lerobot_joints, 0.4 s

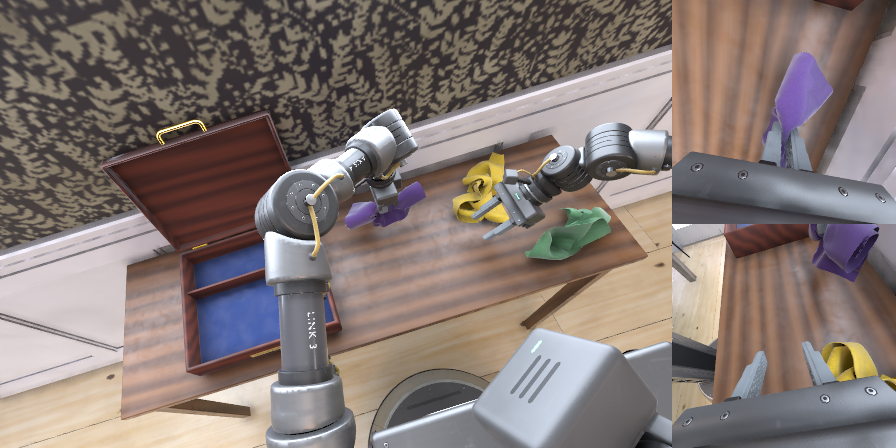R joints 98 56 -112 115 -35 20 65, 476 -194 84, 0 70 -71, 100 -1 0, 50. L joints 110 -6 -120 67 -67 30 73, 595 18 111, 1 0 -100, 100 -1 1, 9. Torso joints 607. Base. Camera 128 145 883, 51 -1 -86, -26 -95 -15
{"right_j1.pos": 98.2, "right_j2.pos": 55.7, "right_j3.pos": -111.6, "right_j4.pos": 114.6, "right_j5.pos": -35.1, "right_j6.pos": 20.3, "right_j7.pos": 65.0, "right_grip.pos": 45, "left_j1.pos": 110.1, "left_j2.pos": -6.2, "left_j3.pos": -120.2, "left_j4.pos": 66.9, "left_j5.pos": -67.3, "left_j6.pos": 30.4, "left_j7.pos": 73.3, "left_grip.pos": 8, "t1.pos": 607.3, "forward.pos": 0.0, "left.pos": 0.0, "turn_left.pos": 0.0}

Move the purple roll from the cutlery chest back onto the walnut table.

{"right_j1.pos": 98.2, "right_j2.pos": 55.7, "right_j3.pos": -111.6, "right_j4.pos": 114.6, "right_j5.pos": -35.1, "right_j6.pos": 20.3, "right_j7.pos": 65.0, "right_grip.pos": 45, "left_j1.pos": 108.2, "left_j2.pos": -6.7, "left_j3.pos": -120.7, "left_j4.pos": 65.9, "left_j5.pos": -66.5, "left_j6.pos": 29.0, "left_j7.pos": 73.3, "left_grip.pos": 5, "t1.pos": 607.4, "forward.pos": 0.0, "left.pos": 0.0, "turn_left.pos": 0.0}
